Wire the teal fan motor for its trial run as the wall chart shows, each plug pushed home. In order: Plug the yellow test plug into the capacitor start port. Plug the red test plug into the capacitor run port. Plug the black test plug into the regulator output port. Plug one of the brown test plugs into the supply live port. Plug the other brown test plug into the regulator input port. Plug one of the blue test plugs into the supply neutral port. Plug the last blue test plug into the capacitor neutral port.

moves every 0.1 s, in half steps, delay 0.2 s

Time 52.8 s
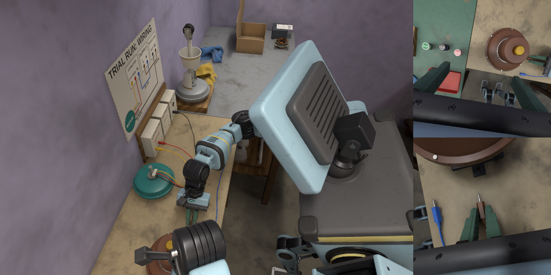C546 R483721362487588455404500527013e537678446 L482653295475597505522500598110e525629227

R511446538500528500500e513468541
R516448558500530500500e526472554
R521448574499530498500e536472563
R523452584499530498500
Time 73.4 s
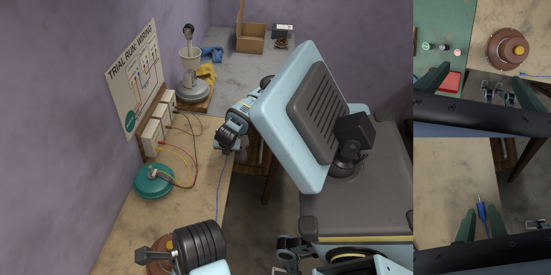C546 R522724452510588546598500480024e568663481 L482653296475597505522500598110e525629227

R502502499500500500476
hold
hold
hold
hold
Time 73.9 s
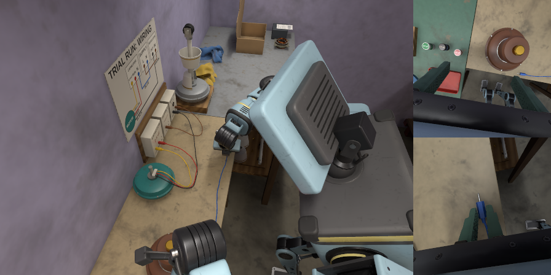C546 R522724451510588546598500480013e568663481 L482653295475597505522500598110e525629227

hold
R498496501500496500500
R498490501500492500500
R501478502500484500500
R499466503500476500500
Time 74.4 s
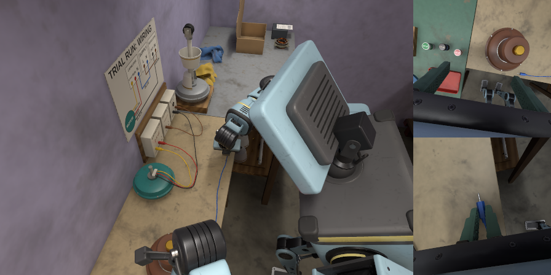C546 R522723452508588546599500483013e569662482 L482653296475597505522500598110e525629227

R491460505501470502500
R481462511500466500500
R466466518500464500500e515472510
R453472524500464500500
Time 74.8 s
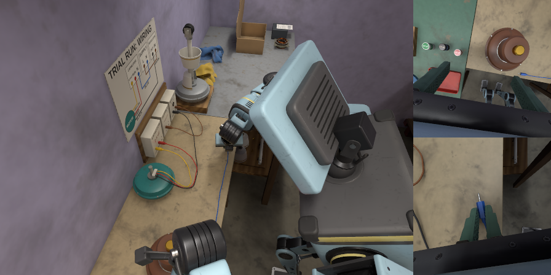C546 R520715453498588547600500506013e572658484 L482653295475597505522500598110e525629227

R444476527502464499500
R439478530500464500500
R435480532500464500500
R435480532501464502500
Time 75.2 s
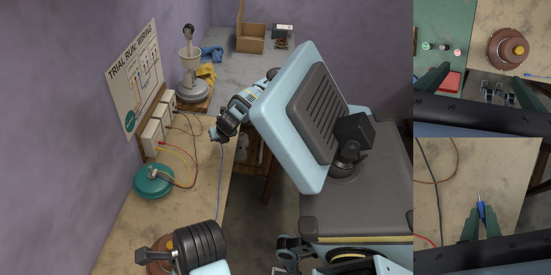C546 R509709459485589544594499533013e574654485 L482653295475597505522500598110e525629227

R436480529501462502500
R436480529500462500500
R436480529500464500500e493486497
R438480528500464500500
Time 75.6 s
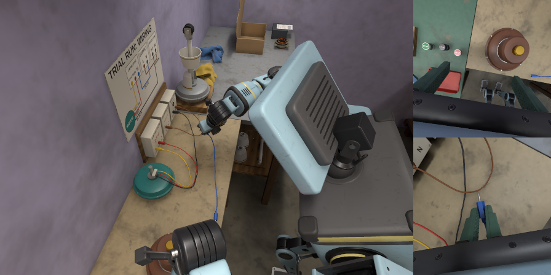C546 R494705466473589538581500558013e574653485 L482653295475597505522500598110e525629227

R438482528501464502500
R438484528501464502500
R442492528500462500500
R446500526500462500500
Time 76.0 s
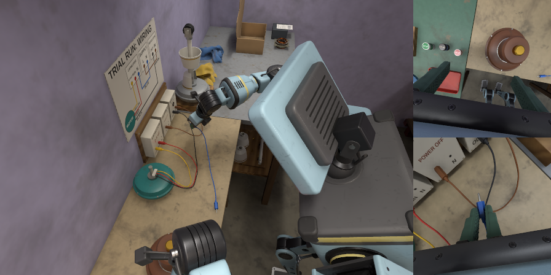C546 R480701473463588529563500578013e572652484 L482653295475597505522500598110e525629227

R450510526501464502500
R455520522501464502500
R460522519501468502500
R468520517501474502500e486506492
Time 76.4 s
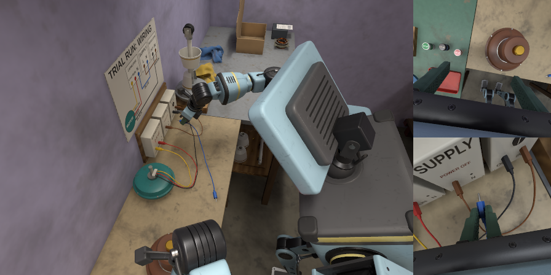C546 R469703478456588518538500593013e568654482 L482653295475597505522500598110e525629227

R478516511501480502500e487502494
R487508506501488502500
R495504503
hold
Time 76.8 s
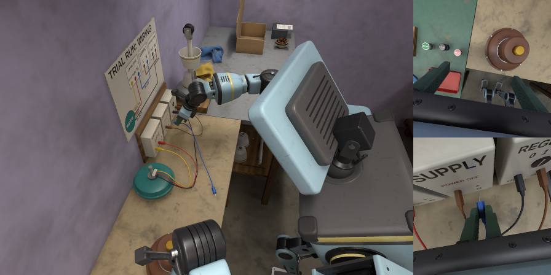C546 R464706481453587511523500597013e566655481 L482653295475597505522500598110e525630227

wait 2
R498500501
R497500502500498500500
R494502501
R492502502
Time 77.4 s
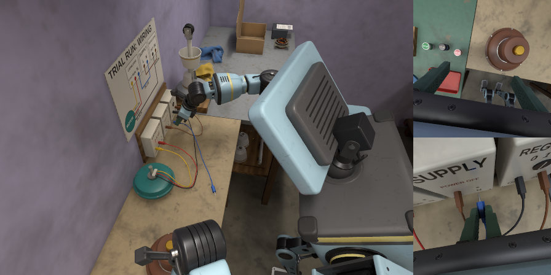C546 R463706482453587511523500597013e565655480 L482653295475597505522500598110e525629227

R490500503
R489500502
R489500502
R490500503
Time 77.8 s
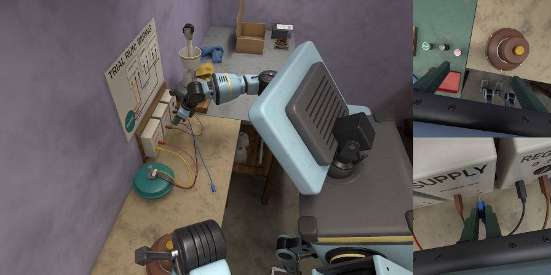C546 R461706482453587511522500597013e563655479 L482653295475597505522500598110e525629227

R489500502
R489500502
R488502503
R486502504
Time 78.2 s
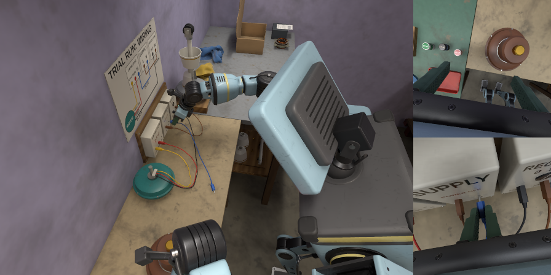C546 R460706483453588511522500597013e561655478 L482653295475597505522500598110e525629227

R488502503
R486502504
R481502504
R481502504
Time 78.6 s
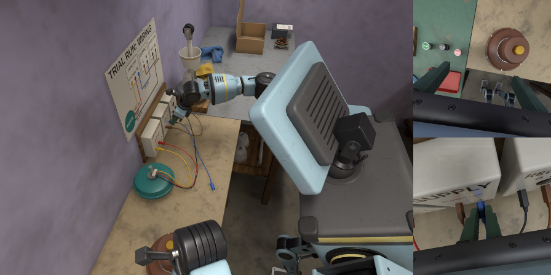C546 R458706483453588511522500597013e560656477 L483653295475597505522500598110e525629227

R484502505
hold
hold
hold
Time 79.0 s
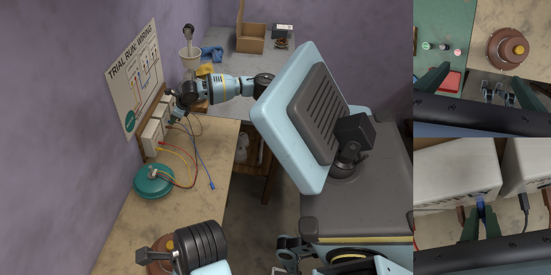C546 R457706483454588510522500597013e558656476 L483653295475597505522500598110e525629227

R497502502
R503502501
R504502500
hold
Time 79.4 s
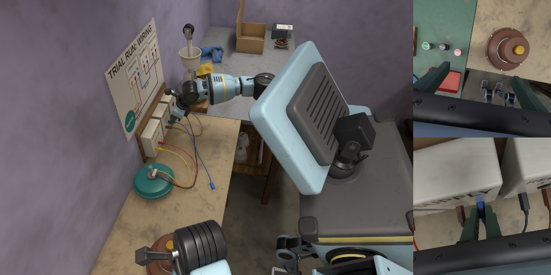C546 R457706483453587511522500597013e559656477 L482653295475597505522500598110e525629227

hold
R500500500500500500500
hold
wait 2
R503500501500500500511
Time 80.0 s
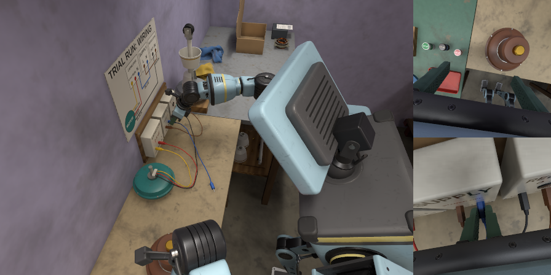C546 R457706483452587511522500597013e560656477 L482653295475597505522500598110e525629227

hold
hold
hold
hold
R503494498
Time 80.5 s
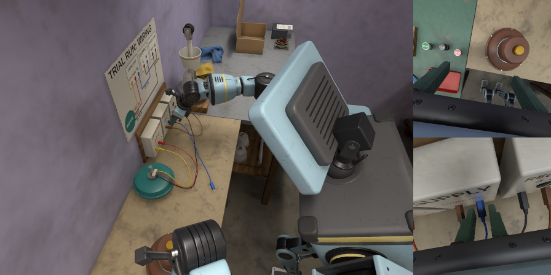C546 R457706483452587511522500597024e560656477 L482653295475597505522500598110e525629227

R508490498499500498500
R516480495
R522474489500496500500
R529470482500488500500
R536474474500482500500
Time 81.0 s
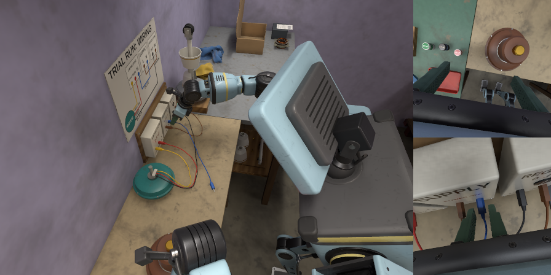C546 R460703482453587510522500598024e563654479 L482653296475597505522500598110e525629227

R538482463500474500500
R539490456499468498500
R539494453501466497500
R539496453501464497500
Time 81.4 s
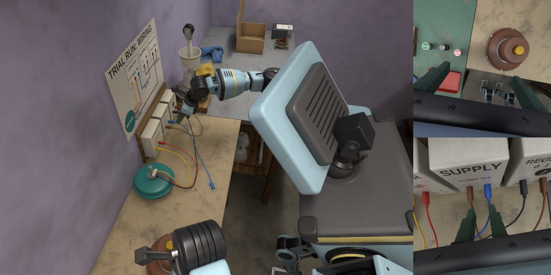C546 R468698475451587503506500600024e571653483 L482653296475597505522500598110e525629227

R539496453499464498500
R541496452499464498500e525494511
R540496450499464498500
R540496450499464498500
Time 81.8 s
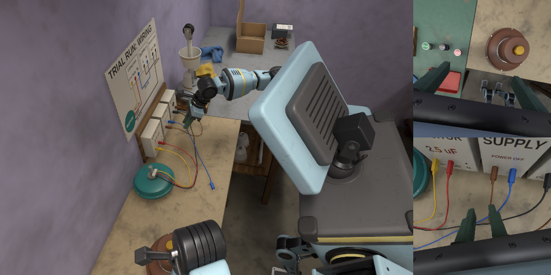C546 R476697464453588490478500598024e577653486 L482653295475597505522500598110e525630227

R537500449499464498500
R533502447499464498500
R531506444499464498500
R528510438500464500500
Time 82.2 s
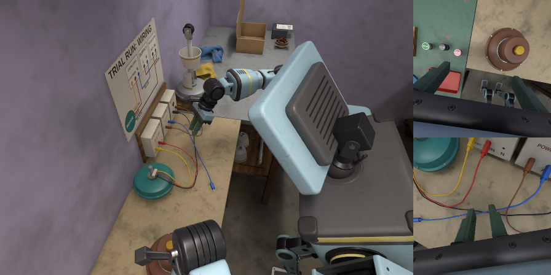C546 R485697453459588478452500588024e580654487 L482653295475597505522500598110e525630227

R524512436500464500500
R524512436499464498500
R524512436499464498500e485500495
R523512434500466500500
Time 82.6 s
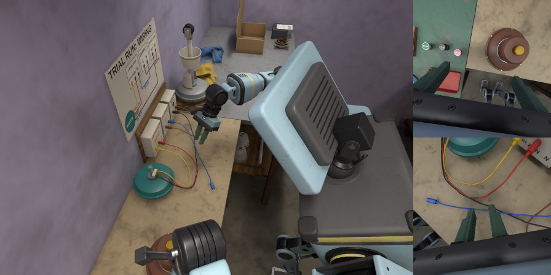C546 R490699441465588468433500574024e580655487 L482653295475597505522500598110e525629227

R523512437500466500500
R524512436500464500500
R524512436500464500500
R524512436499464498500
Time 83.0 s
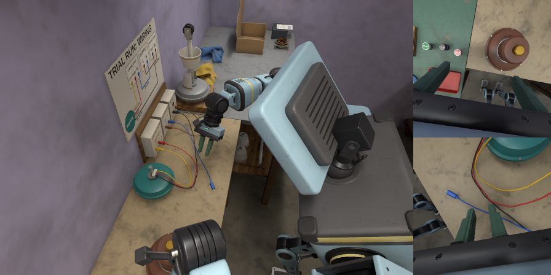C546 R496702425477589460413500550024e574656485 L482653295475597505522500598110e525630227

R524512439499464498500
R523512442498464501500e468504482
R521516450498464501500e471504483
R516520460500464500500
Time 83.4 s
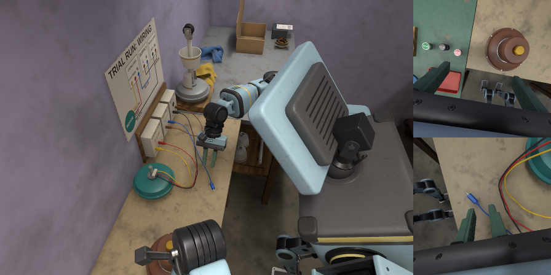C546 R501704411489588455403500524024e567658481 L482653295475597505522500598110e525629227

R509526476500464500500
R503530489500466500500
R500528496500470500500
R499524498500472500500
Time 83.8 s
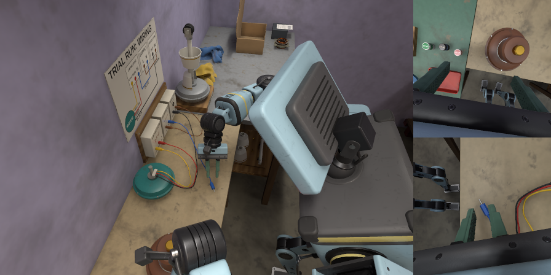C546 R503709403502588453400500496024e561661477 L482653295475597505522500598110e525629227

R500518500500480500500
R500512500500488500500
R500506500500494500500
R500502500
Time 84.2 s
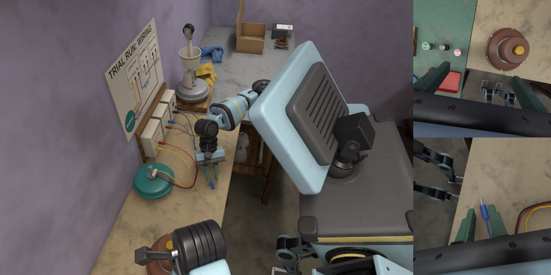C546 R503714403510588454402500478024e558664475 L482653295475597505522500598110e525629227

hold
hold
R499512503500498500500
R499524505500496500500
R499532505500496500500
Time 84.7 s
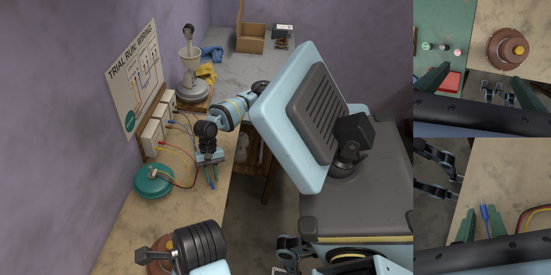C546 R503715403511588454403500476024e558664475 L482653295475597505522500598110e525629227

R499536503500496500500e494508494
R500530500
R500518500
hold
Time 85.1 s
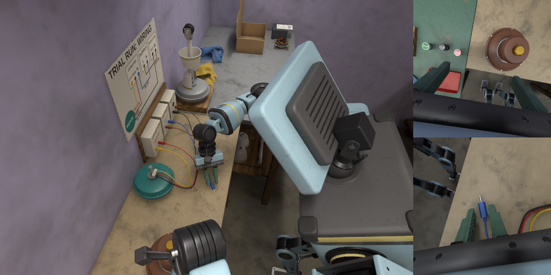C546 R503722404513588455404500473024e557666474 L482653296475597505522500598110e525629227

R500502500
R500502500500500500476
hold
hold
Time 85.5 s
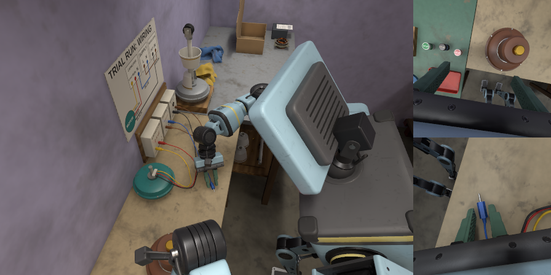C546 R503724404513588455404500473024e557667474 L482653295475597505522500598110e525629227

R497502499
hold
hold
hold
R497498499500504500500
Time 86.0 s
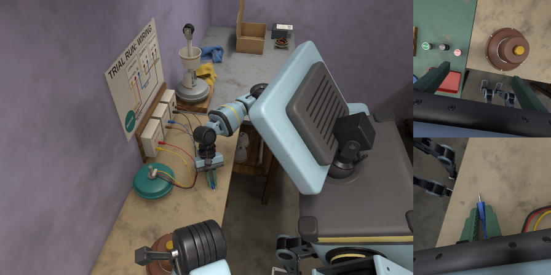C546 R503724404513588455404500473013e557667474 L482653295475597505522500598110e525629227

R500492500500510500500
R500480500500516500500
R500472500500524500500
R500466504500530500500
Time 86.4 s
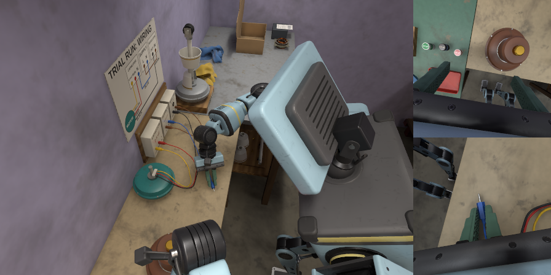C546 R503722404510588454402500480013e559666475 L482653295475597505522500598110e525629227

R496462509500534500500
R489462516500534500500
R484466524500534500500
R478470532500536500500
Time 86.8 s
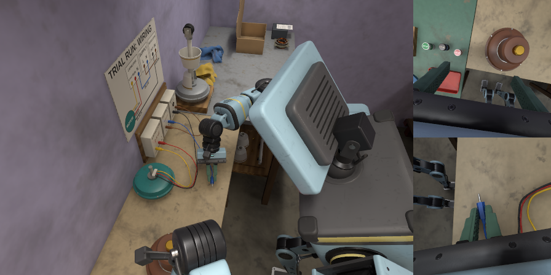C546 R502714406498588453400500505013e563662479 L482653296475597505522500598110e525629227

R473472537500536500500e520478514
R471472541500536500500
R472474543500536500500
R472474543500536500500
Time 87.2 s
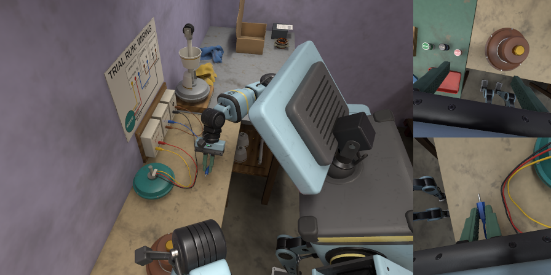C546 R498708413487588455404500529013e567659481 L482653296475597505522500598110e525629227

R470474544501536502500
R470474544501536502500
R471474541500536500500
R469480542500536500500
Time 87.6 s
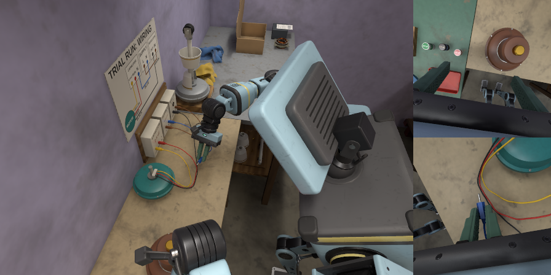C546 R491702422474588460416500554013e571656483 L482653296475597505522500598110e525629227

R468486543502534499500
R465492542502534499500e497488499
R464498541501536502500e493488497
R465500542501536502500
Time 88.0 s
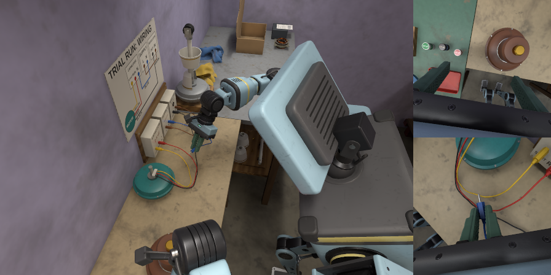C546 R484698433464589470436500577013e571654484 L482653296475597505522500598110e525630227

R465502542500536500500
R465504542500536500500
R464504541501536502500
R463504539501536502500
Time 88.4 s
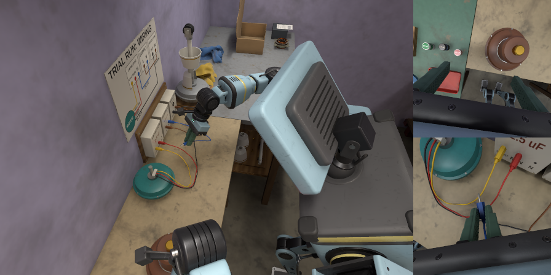C546 R477698442458589480457500590013e570653483 L482653296475597505522500598110e525629227

R465506538500536500500
R466512532500536500500
R464516526501536502500e475498485
R461518521501534502500e470498481
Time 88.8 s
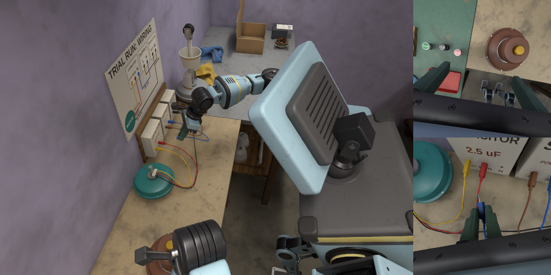C546 R468700451454588494487500599013e565653480 L482653295475597505522500598110e525629227

R461518517499534503500e469502479
R468520512499532503500
R474516511501526502500
R482512509501518502500
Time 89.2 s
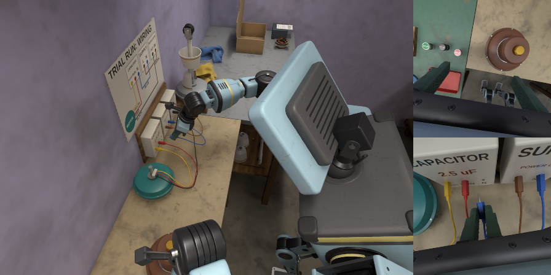C546 R461703455452588505510500599013e560653477 L482653295475597505522500598110e525629227

R490508506501512502500
R495504503
hold
hold
